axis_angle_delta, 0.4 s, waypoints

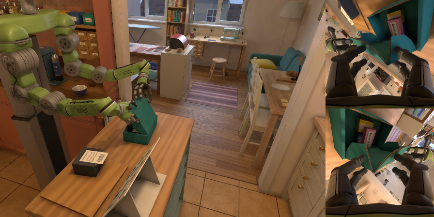R 577 -70 193, 26 77 -58, -39 63 67, 65, tips 18 -40 146, 18 41 147, -18 40 147, -18 -40 147. L 585 101 194, 18 -80 -57, 46 59 -67, 64, tips 18 40 146, 18 -40 146, -18 -40 147, -18 40 147. Base. Camera 883 -1008 808, -13 85 -51, 98 17 3

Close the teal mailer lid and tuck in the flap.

right position: -2.9 -0.2 -3.8; rotation: -0.17 -0.97 0.19 17.2; gripper: 6.4; thumb: 0.1 0.0 0.0; index: 0.0 -0.1 0.0; middle: 0.0 0.1 0.0; ring: 0.0 0.0 0.0
left position: -3.1 -0.6 -3.8; rotation: 0.10 -0.99 -0.08 16.9; gripper: 6.4; thumb: 0.0 -0.1 0.0; index: 0.0 0.0 0.1; middle: 0.0 0.0 0.0; ring: 0.0 0.0 0.0
base: 0.0 0.0 0.0
